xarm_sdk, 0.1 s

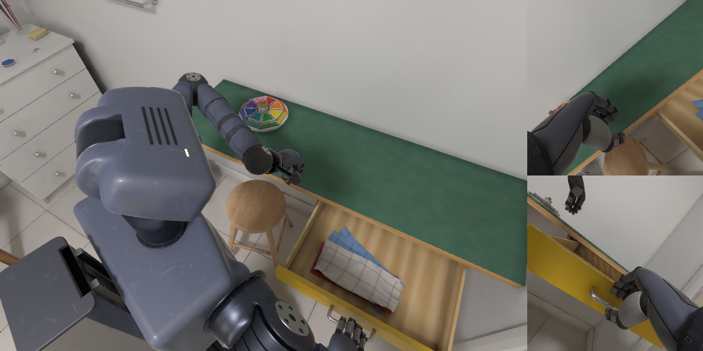R 252 -288 781, 62 19 -76, 73 23 64, 26, tips 15 27 124, 21 67 125, 4 67 125, -12 68 122, -27 70 109. L 452 90 901, 11 -5 -99, -98 -16 -10, 25, tips 15 -27 125, 21 -67 125, 4 -67 125, -13 -67 122, -28 -69 109. Base. Camera 39 -277 1643, 38 47 -80, 74 -67 -5
right.set_servo_cartesian([252.3, -288.2, 781.0, 139.9, 0.0, 107.3])
right.set_gripper_position(226)
right.move_thumb(15.3, 26.6, 124.0)
right.move_index(20.8, 67.2, 125.4)
right.move_middle(4.1, 67.1, 125.0)
right.move_ring(-12.5, 67.9, 121.9)
right.move_little(-27.0, 69.7, 109.2)
left.set_servo_cartesian([452.5, 90.2, 901.1, -174.0, -3.7, -80.9])
left.set_gripper_position(220)
left.move_thumb(14.6, -26.8, 124.8)
left.move_index(20.8, -66.6, 125.4)
left.move_middle(3.7, -66.6, 125.0)
left.move_ring(-12.7, -66.8, 121.5)
left.move_little(-27.7, -68.6, 109.3)
base.move(0.0, 0.0, 0.0)

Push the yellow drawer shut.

right.set_servo_cartesian([253.4, -288.5, 778.9, 139.9, 0.1, 107.3])
right.set_gripper_position(224)
right.move_thumb(15.2, 26.8, 124.0)
right.move_index(20.5, 66.9, 125.4)
right.move_little(-27.1, 69.9, 109.2)
left.set_servo_cartesian([452.5, 90.0, 901.0, -173.9, -3.7, -80.9])
left.set_gripper_position(222)
left.move_thumb(14.6, -26.9, 124.8)
left.move_index(20.8, -67.0, 125.9)
left.move_middle(3.7, -67.0, 125.3)
left.move_ring(-12.8, -66.8, 121.8)
left.move_little(-27.6, -68.4, 109.4)
base.move(0.1, 0.0, 0.0)
